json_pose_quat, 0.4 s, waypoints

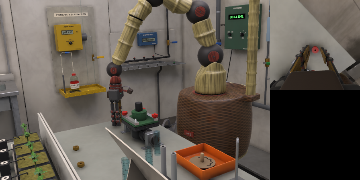R 419 -306 26, -1 0 -100, -82 -57 0, 44. Camera 1183 867 513, -59 -78 -23, -79 61 -5
{"arm": {"position": [0.419, -0.306, 0.026], "rotation": [0.001, 0.885, -0.465, -0.003], "gripper": 0.044}}

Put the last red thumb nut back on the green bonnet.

{"arm": {"position": [0.420, -0.307, 0.026], "rotation": [-0.001, 0.885, -0.465, -0.006], "gripper": 0.021}}
